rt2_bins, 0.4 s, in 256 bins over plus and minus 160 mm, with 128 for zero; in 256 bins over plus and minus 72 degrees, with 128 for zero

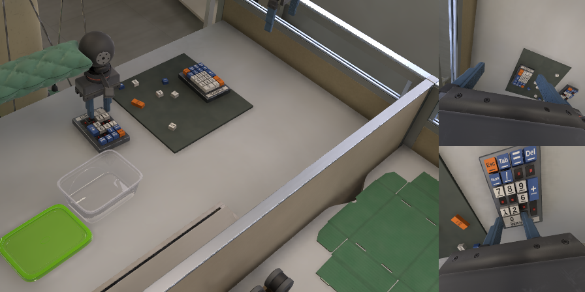R 557 -177 44, 0 0 -100, -20 -98 0, 41. L 821 258 286, 0 0 -100, 0 -100 0, 110. Camera 1389 -927 1088, -35 60 -72, 78 61 13

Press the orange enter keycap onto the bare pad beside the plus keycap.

0 131 139 137 128 128 133 198 128 128 128 128 128 128 0
